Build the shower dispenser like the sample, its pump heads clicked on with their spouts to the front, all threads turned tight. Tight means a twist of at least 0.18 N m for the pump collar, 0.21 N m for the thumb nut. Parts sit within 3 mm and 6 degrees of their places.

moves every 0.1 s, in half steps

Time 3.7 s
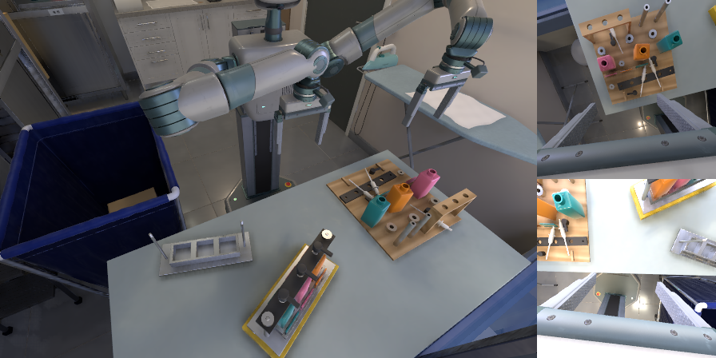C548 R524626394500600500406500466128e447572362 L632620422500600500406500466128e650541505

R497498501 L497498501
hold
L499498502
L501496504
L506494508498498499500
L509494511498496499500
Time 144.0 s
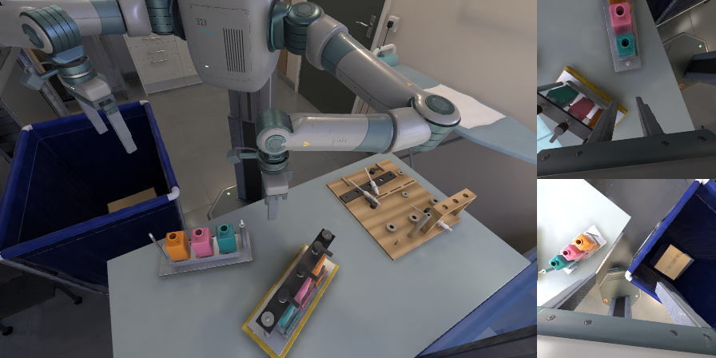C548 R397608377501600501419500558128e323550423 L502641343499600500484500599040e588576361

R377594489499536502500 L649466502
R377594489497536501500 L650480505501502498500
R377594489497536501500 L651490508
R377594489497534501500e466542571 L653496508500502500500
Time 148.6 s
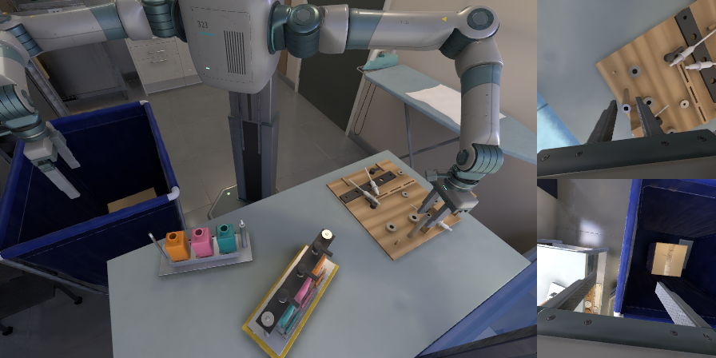C548 R350644372500600500454500589128e311566447 L629669354500600500491500600040e631553425

hold
hold
hold
L499498504500500500496
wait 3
L499470502e503502511
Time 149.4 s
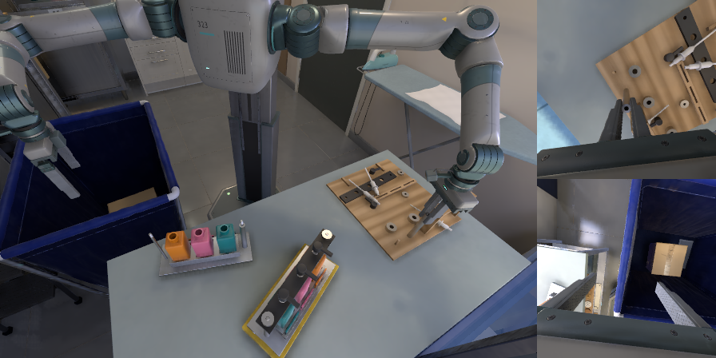C548 R350644373500600500454500589128e311566447 L629669354500600500491500600016e631553425

L499440502
L499400502
L492374504
L472368501
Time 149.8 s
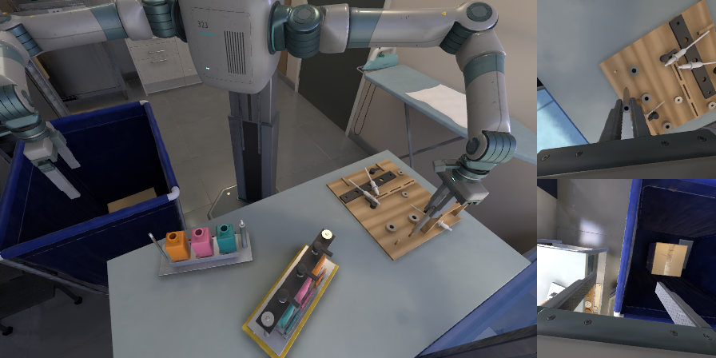C548 R350644372500600500454500589128e311566447 L629657354500600500491500600016e632551431

L442376498
L410398493
L384418489500498500500
L367430488e497512472
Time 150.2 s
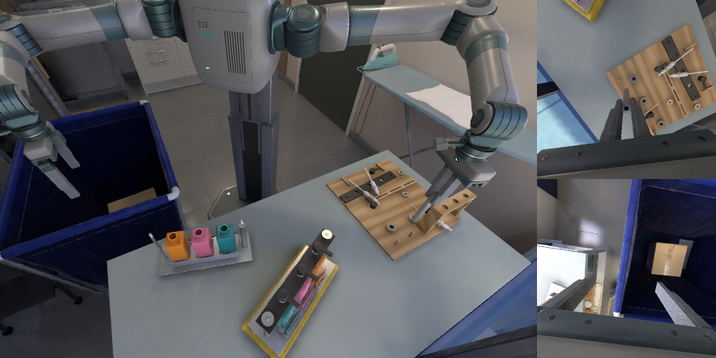C548 R350644373500600500454500589128e311566447 L618640353500600500491500600016e632548434

L359436487e497520463
L358438489
L356440489
L358440489500498500500
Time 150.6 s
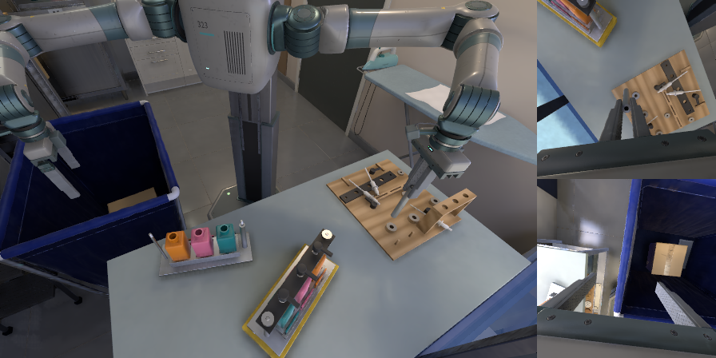C548 R350644372500600500454500589128e311567447 L598631351500600500490500599016e631551428

L356440489
L356440489
L357440487501498503500
L359440487
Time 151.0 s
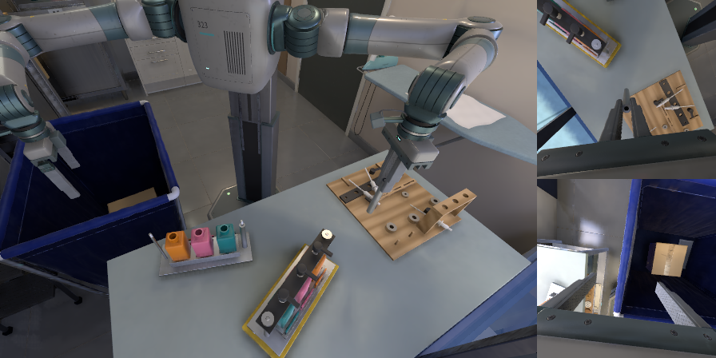C548 R350644372500600500454500589128e311567447 L573621349501600500489500599016e628556413

L359440487
L356444489
L354446488500498500500e423530357
L353458487
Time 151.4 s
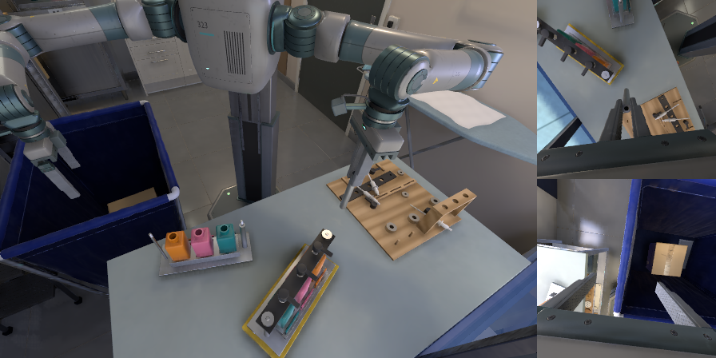C548 R350644373500600500454500589128e311566447 L551612346500600500488500599016e619562393

L350470489
L348484488
L346496487499498502500e385508376
Re501504498 L346502487e382496385
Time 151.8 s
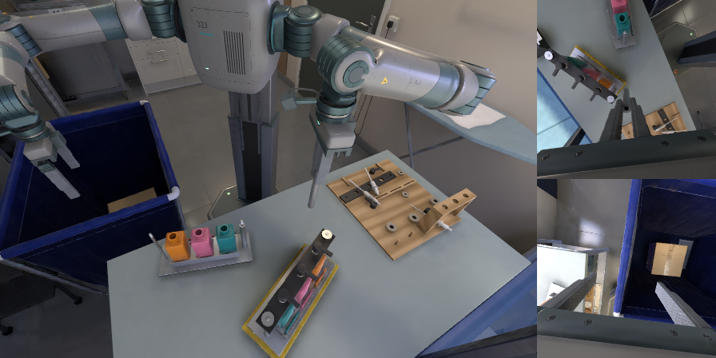C548 R350644372500600500454500589128e311566447 L527609344500600500487500599016e603566371

L346506487e379478395
L348508488e374478404
Re501502498 L349506486498498499500e370484409
L346506487e363478417
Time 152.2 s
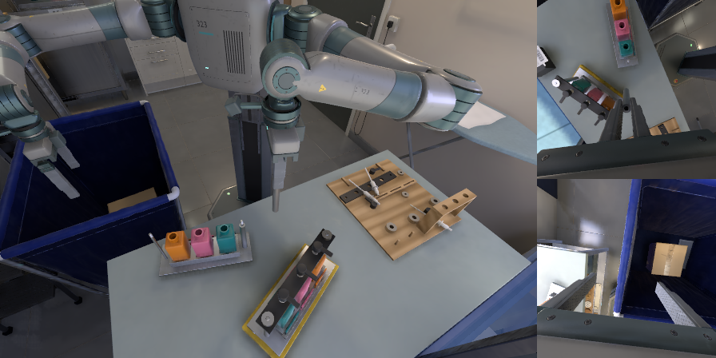C548 R350644372500600500454500589128e311566448 L502610341500600500486500599016e584562355

L348510488499498502500e360478427
L347506486499498502500e359480435
L349508486e357486449
L349508486
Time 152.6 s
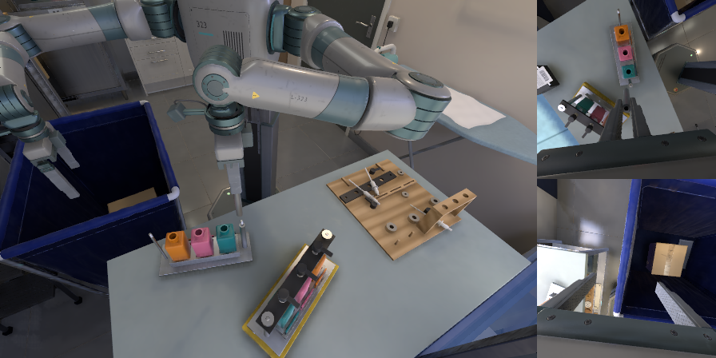C548 R350644373500600500454500589128e311566448 L478612339500600501485499599016e561559345

L349508486497498501500
L349508486
L349508486
L349508486499498502500
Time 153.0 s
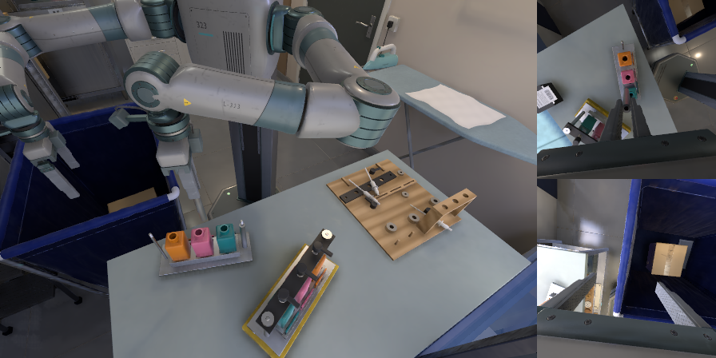C548 R350644373500600500454500589128e311567448 L454613336501600500484500599016e537559339

L351508487
L351508487
L357508487
L377506489e374498518
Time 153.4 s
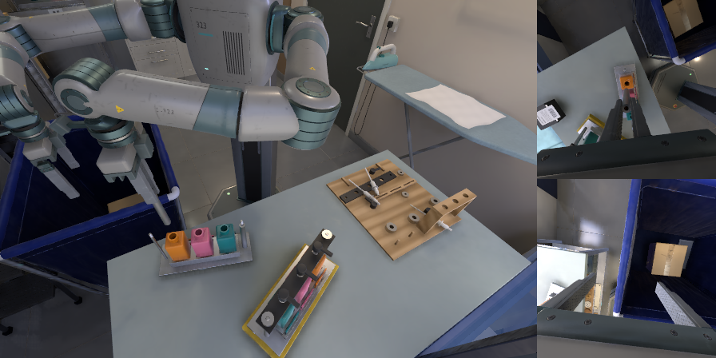C548 R350644373500600500454500589128e311567448 L433615334501600501484499599016e514559339

L404504492497498501500e400494518
L441502495
hold
hold
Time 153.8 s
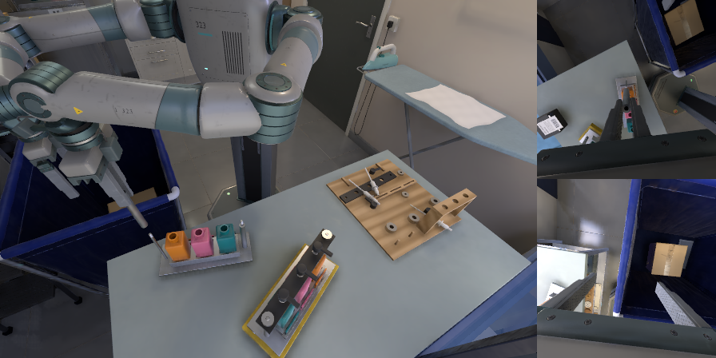C548 R350644373500600500454500589128e311566448 L417616333501600500483500599016e501558341

hold
L502498501
hold
L501500503
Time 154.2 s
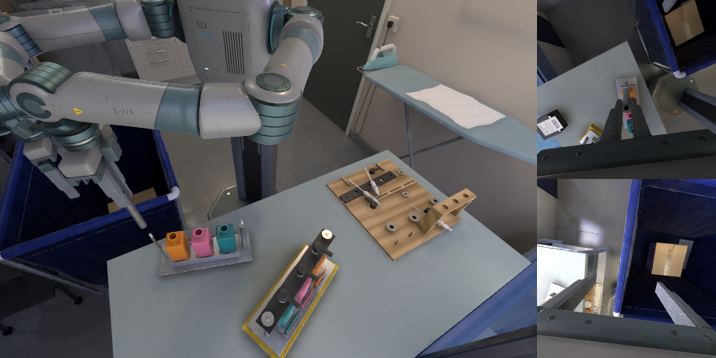C548 R350644373500600500454500589128e311566448 L417616332500600500483500598016e501559342

L503518503
L504538501
L504556501
L504560501
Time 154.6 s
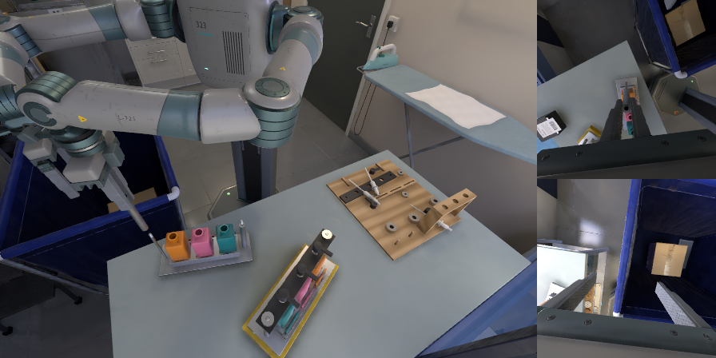C548 R350644373500600500454500589128e311566448 L416621332500600500483500598016e501562341

L504552501
L503536503499500502500
hold
L503508503
